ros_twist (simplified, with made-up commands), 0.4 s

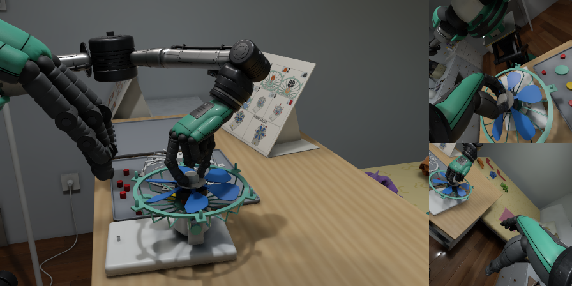R 420 -239 322, 0 0 -100, 91 42 0, 96, tips 15 -12 123, 21 106 124, 4 106 125, -13 107 122, -28 104 102. L 522 139 146, -1 -1 -100, 89 46 -2, 20, tips 17 -31 124, 24 -66 125, 6 -65 125, -10 -42 56, -22 -41 51. Base. Camera 574 -510 442, -2 94 -34, 100 2 -1

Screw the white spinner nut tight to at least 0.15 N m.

right_twist: {linear: {x: 0.000, y: 0.000, z: 0.000}, angular: {x: 0.00, y: 0.00, z: 0.00}}
right_gripper: {position: 0.096}
right_thumb: {thumb_x: 0.000, thumb_y: 0.000, thumb_z: 0.000}
right_index: {index_x: 0.000, index_y: 0.000, index_z: 0.000}
right_middle: {middle_x: 0.000, middle_y: 0.000, middle_z: 0.000}
right_ring: {ring_x: 0.000, ring_y: 0.000, ring_z: 0.000}
right_little: {little_x: 0.000, little_y: 0.000, little_z: 0.000}
left_twist: {linear: {x: -0.002, y: 0.002, z: -0.001}, angular: {x: 0.02, y: -0.01, z: 1.47}}
left_gripper: {position: 0.027}
left_thumb: {thumb_x: -0.001, thumb_y: 0.019, thumb_z: 0.002}
left_index: {index_x: -0.001, index_y: -0.015, index_z: 0.001}
left_middle: {middle_x: 0.000, middle_y: -0.015, middle_z: 0.001}
left_ring: {ring_x: 0.000, ring_y: 0.000, ring_z: 0.003}
left_little: {little_x: 0.000, little_y: 0.000, little_z: 0.000}
cmd_vel: {linear: {x: 0.000, y: 0.000}, angular: {z: 0.000}}
